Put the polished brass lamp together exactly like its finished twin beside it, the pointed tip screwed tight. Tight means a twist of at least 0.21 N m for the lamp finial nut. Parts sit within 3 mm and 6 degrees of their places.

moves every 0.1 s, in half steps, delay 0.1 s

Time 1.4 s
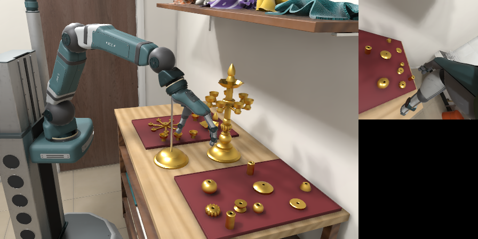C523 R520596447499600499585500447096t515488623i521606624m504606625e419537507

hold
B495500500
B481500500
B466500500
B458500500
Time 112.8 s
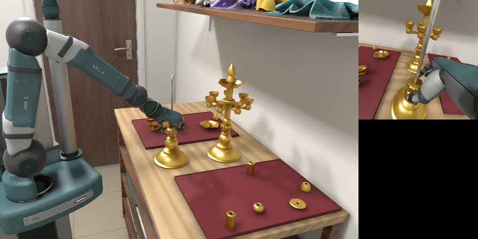C523 R501622511502587550600499498037t515511624i515582625m506544566e409529443

Rm500500506
Rm500499505
Rm500500503
Rt500501500
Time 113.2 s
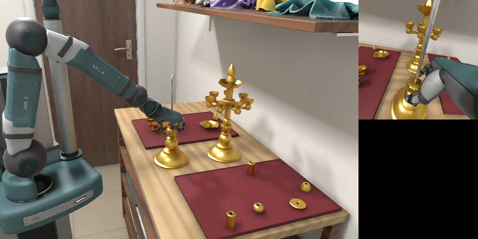C523 R501622511502587550600499498040t515509624i515584625m506543573e409529443

hold
R499498496
R500498482500504500500
R503498465500508500500
R515500442500514500500
R530506425500518500500
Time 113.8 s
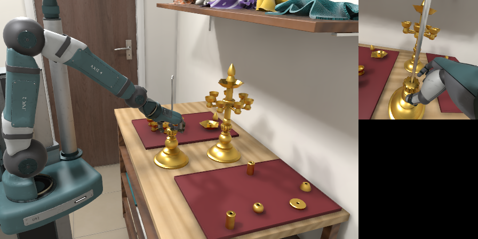C523 R501621507503587550600499496039t515510624i515584625m506544574e408528442

R546512413500522500500
R556518410500524500500t500504500i500495500
R562520410500524500500
R566520412500524500500t500504500i500495500
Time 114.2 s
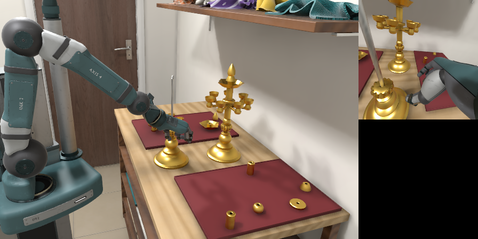C523 R510623491511586549598499481038t515511624i515583625m506544574e409528441

R568522411498522500500t500504500i500496500
R570522409498522500500t500499500i500499500
R570522409500522498500t501504500i501494500
R568522411500520498500t500502500i500499500
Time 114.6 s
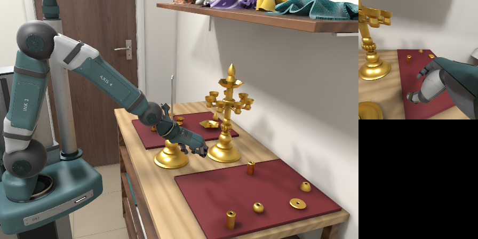C523 R524628473518587547594499465031t515515624i515577625m506544574e418530441

R568524411498520500500t500507499i500493499m500500499
R568524411500518500500t500501500i500502500m500500501
R568522411500518498500t500499500m500500501
R568522411500518498500
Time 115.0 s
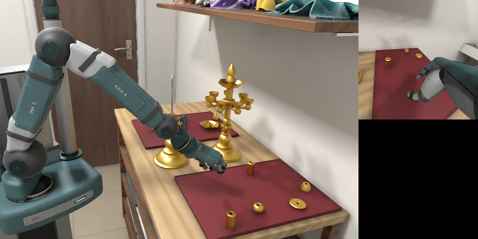C523 R538633456524587544588499452024t515519624i515573625m506544574e430534438

R568522411500516500500
R567522414500516500500
R563520418500514498500
R558518423500512498500
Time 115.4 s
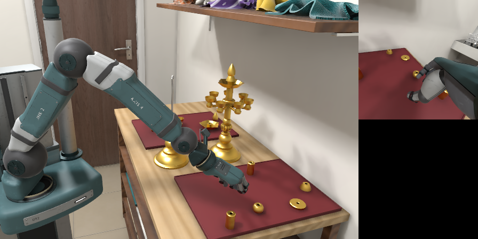C523 R553637438529587540581500442028t515517624i515577625m506544575e442540434

R543514441498508498500
R529510460500506500500
R514504479
hold
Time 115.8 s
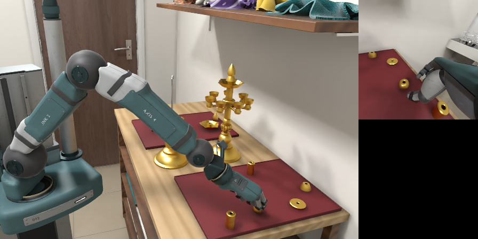C523 R563640426532587538577499436028t515517624i515577625m506544575e450546430

hold
hold
R500500498
hold
hold
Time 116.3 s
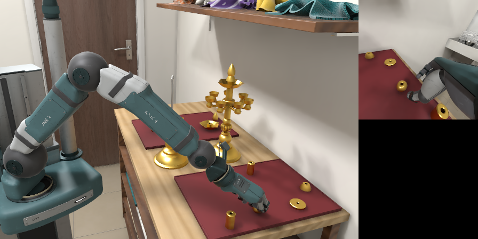C523 R563641425533587538577499436028t515517624i515577625m506544575e451546430

R508506511500498500500
R519510523500496500500
R524516530500494500500
R522518530500494500500
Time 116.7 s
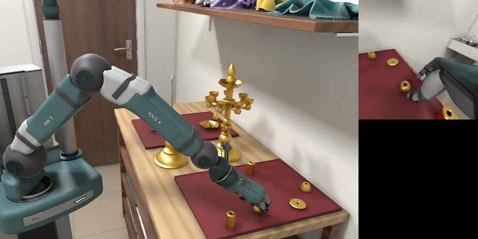C523 R566642428532587538578499437028t515517624i515577625m506544575e452548430

R516522521
R511526512500498498500
R505526507
R503522506t500506500i500494500
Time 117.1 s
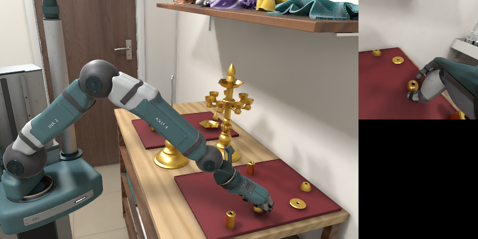C523 R569647432531587539580499439028t515517624i515577625m506544575e456551431

R501514504500500500500t500512500i500488500
R500508502t500512500i500488500
Rt500507500i500488500
Rt500502499i500495498m500500499
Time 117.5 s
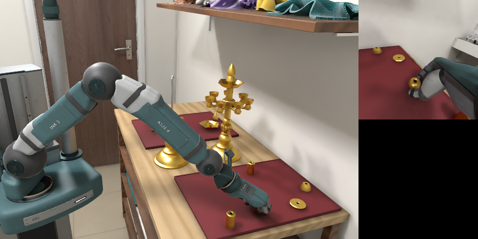C523 R570650433531587539580499440017t515525625i515568626m507544575e458553432

Rt501509497i502490496m500500497
Rt502516496i503486495
Rt501516496m500500497
R500498500t501518496i502485496m500500497
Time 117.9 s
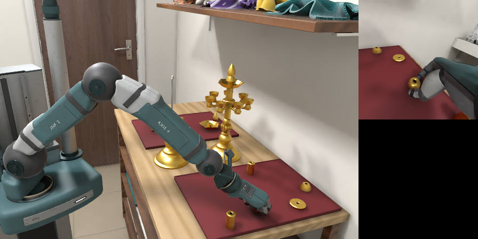C523 R570650433531587539580499440016t515525624i516566625m507544572e458553432

Rm500500497
Rm500500497
R498492502t501508498i500491498m500500497
R496478503t501507498i500492498m500500497
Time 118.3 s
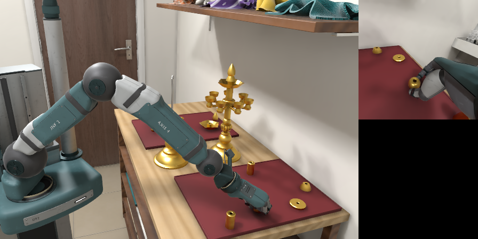C523 R570650433531587539580499440015t515526624i516567625m507544568e458553432

R490460510500498500500m500500497
R478444525500496500500m500500497
R467432539500494500500t502510498i502490498
R457426549500492500500t502512497i502488497m500501498
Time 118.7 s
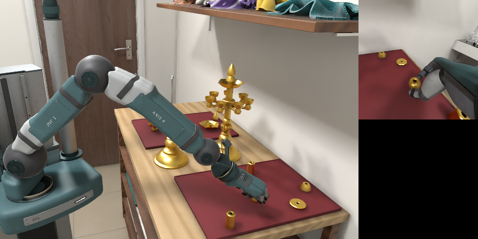C523 R567642435531586540581499441016t515525624i515567625m507544565e454549433

R452424556500490500500t501513497i502487496
R448426559500488500500t501515497i502485496
R447428561500488502500t502517496i503484495
R447428563500488502500t502518495i503483495
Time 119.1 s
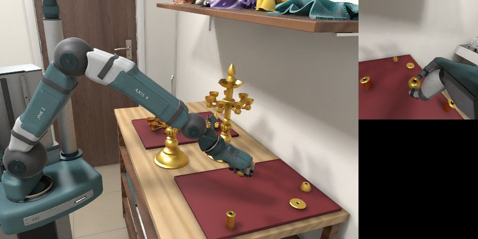C523 R557627446528587541584498446016t515525624i515566625m507545563e440539436

R447428563500488500500
R447430563500488500500
R447430563500488502500
R448430565500486502500
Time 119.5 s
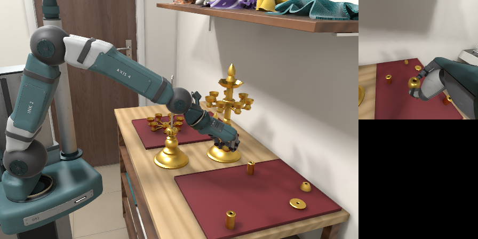C523 R545610460524587544589498455015t515526624i515566625m507545563e426532439

R448428565500486500500
R448428565500486500500
R448430565500486502500
R446430566500486502500
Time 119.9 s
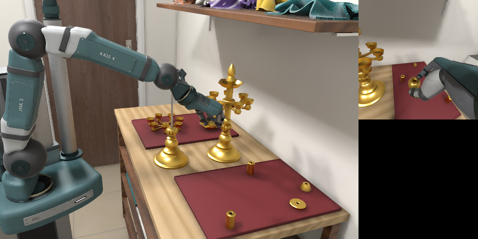C523 R533595473519587546593498464015t515526624i515566625m507545563e413529439

R446428566500484500500
R446428566500484500500
R448430565500484500500
R448432565500484500500
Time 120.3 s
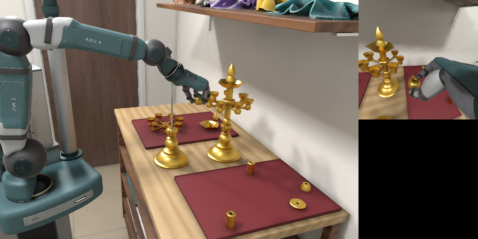C523 R522580486514587548597499475015t515526624i515566625m507545563e403528438

R444434568500482500500
R442434568502482500500
R444442568502482502500
R446452568500482502500
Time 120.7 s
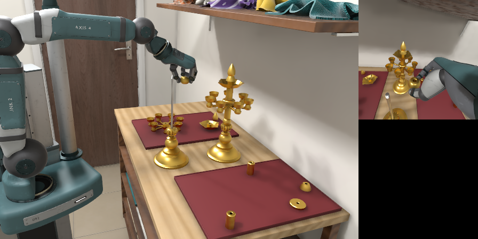C523 R510567499508587549599498487015t515526624i515566625m507545563e398527436

R453468560500484500500
R464484546500488500500
R475496529500492500500
hold
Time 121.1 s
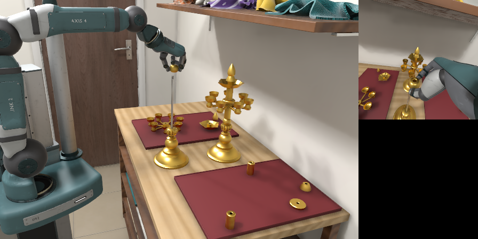C523 R502561509503587550600498497015t515526624i515566625m507545563e396527435

hold
hold
hold
R498508498
R497518496
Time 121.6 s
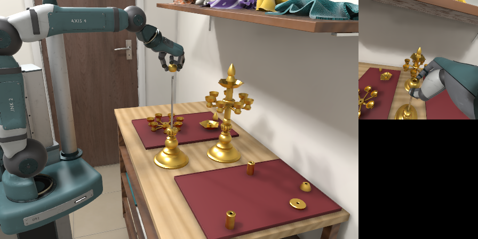C523 R501561511502587550600499499015t515526624i515566625m507545563e396527435

R499518496
R500516498
R500524500
R500534500
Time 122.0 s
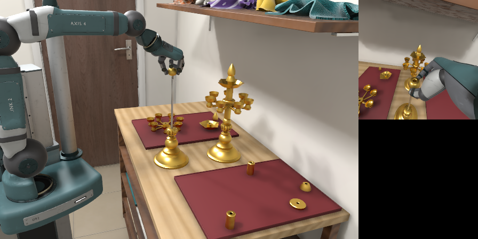C523 R500565511502587550600498499015t515526624i515566625m507545563e396527435

R500558500
R500576500
R500590500
R498596500
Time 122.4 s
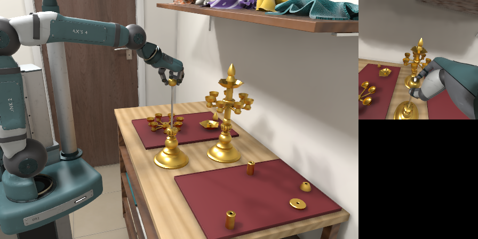C523 R501576511502587550600499499014t515527624i515567625m507545563e396527435

R498598500
R500598500
R500596500
R500594500
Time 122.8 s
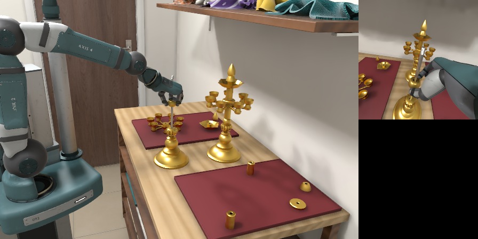C523 R501597511502587550600499499014t515527624i515567625m507545563e399527437

R500578500
R500560500
R498540498
R500524500t501512497i502486496
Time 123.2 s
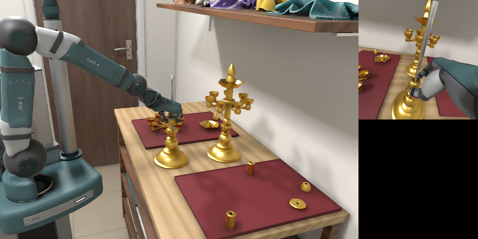C523 R501612511502587550600499499014t515527624i515567625m507545563e405528441

R500510500t500504499i500495499
Rt500499500i500501500
Rt500497500i500503500
Rt500495500i500504500
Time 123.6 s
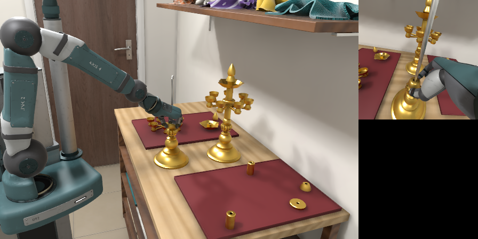C523 R500617511502587550600499499016t515526624i515568625m507545563e407528442

Rt500491500i500508500m500499505
Rt500493501m500499506
Ri500504500m500500506
Rm500500506
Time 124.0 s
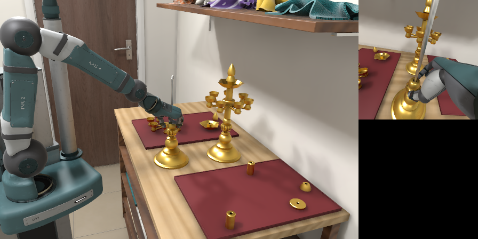C523 R500617511502587550600498499027t515518624i515576626m507544567e406528442

Rm500499505
hold
Rm499500502
hold
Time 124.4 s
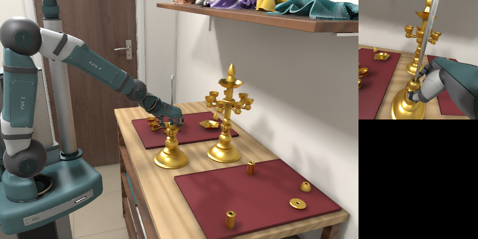C523 R500617511502587550600498499029t515516625i515577626m506543574e406528442

hold
R503498483500504500500
R510494466500510500500
R523496451500514500500
R540500445500516500500
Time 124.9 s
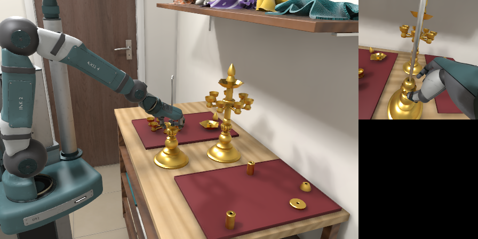C523 R502616506504587550600499494029t515516625i515577626m506544574e405528441

R563508447500518500500
R580516450500518500500t500504500i500496500
R592524451500516500500t501506499i501495499
R597528454500516498500t500504500i500496500
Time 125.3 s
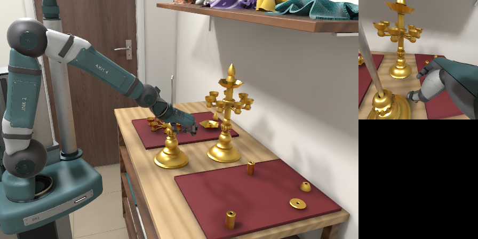C523 R513618497509586549599499483028t515517625i515576626m506544574e411529442

R600528458500514498500t501507499i501493499m500500499
R602530460500514500500t500499500i500501500m501500500
R601530462500512500500t500499500i500501500
R601532462500512498500m500500501
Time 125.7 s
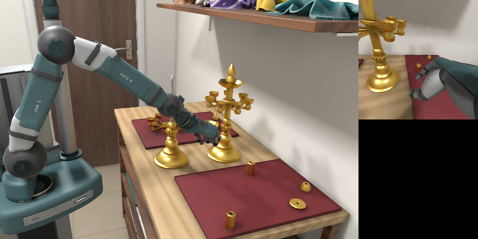C523 R534624489514587548596499473019t515523624i516571625m506543573e427533445

R600530460500510498500t500499500
R601530462500510498500
R597528465500510498500
R589526466500508500500
